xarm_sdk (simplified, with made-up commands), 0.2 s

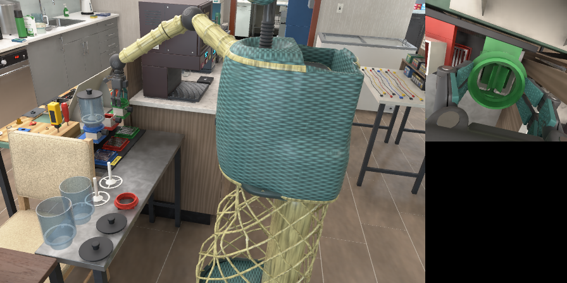R 801 -647 217, 4 -5 -100, -9 -100 4, 85. Base. Camera 126 1157 952, 6 -88 -46, -99 -10 4
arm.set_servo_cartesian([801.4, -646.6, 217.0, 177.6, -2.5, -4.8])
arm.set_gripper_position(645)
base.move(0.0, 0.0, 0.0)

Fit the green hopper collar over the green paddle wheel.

arm.set_servo_cartesian([802.7, -647.6, 213.1, 177.7, -2.3, -4.9])
arm.set_gripper_position(571)
